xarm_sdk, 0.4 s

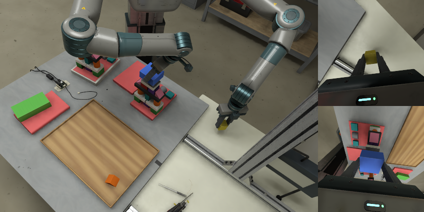R 425 -66 264, -32 -26 -91, 63 -78 0, 77. L 632 272 66, 1 0 -100, 5 100 0, 38. Base. Camera 1087 -263 1015, -53 21 -82, 21 97 11
right.set_servo_cartesian([424.6, -65.8, 263.9, -180.0, 24.3, 39.2])
right.set_gripper_position(512)
left.set_servo_cartesian([631.7, 272.5, 66.1, 179.8, 0.3, 177.2])
left.set_gripper_position(250)
base.move(0.0, 0.0, 0.0)

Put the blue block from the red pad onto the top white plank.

right.set_servo_cartesian([426.6, -65.3, 262.2, -180.1, 24.1, 39.2])
right.set_gripper_position(446)
left.set_servo_cartesian([631.6, 272.4, 66.4, 179.7, 0.3, 177.2])
left.set_gripper_position(0)
base.move(0.1, 0.0, 0.0)
